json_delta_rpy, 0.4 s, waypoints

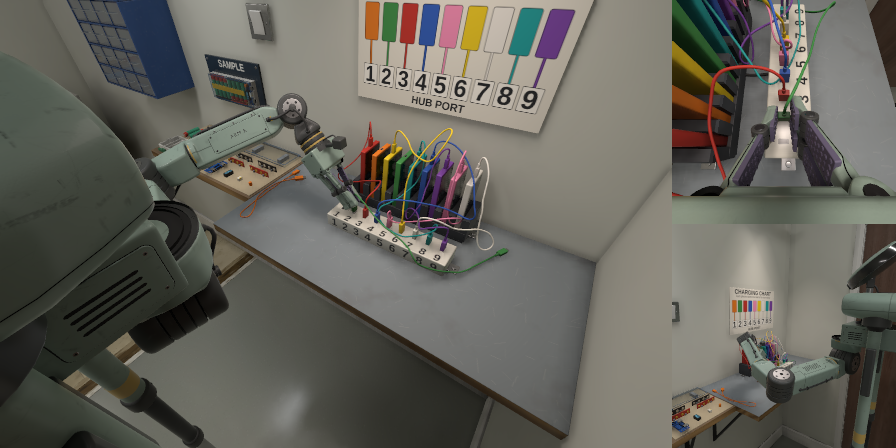R 668 21 75, 1 -67 -75, -100 -1 -1, 15. Base. Camera 168 -330 534, 58 47 -66, 60 -80 -4

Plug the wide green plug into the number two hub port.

{"arm": {"position": {"x": 0.0, "y": 0.0, "z": -10.0}, "rotation": {"roll": 0.4, "pitch": 0.2, "yaw": 0.0}, "grip": 0.05}, "base": {"forward": -0.4, "left": 0.0, "turn_left": 0.0}}
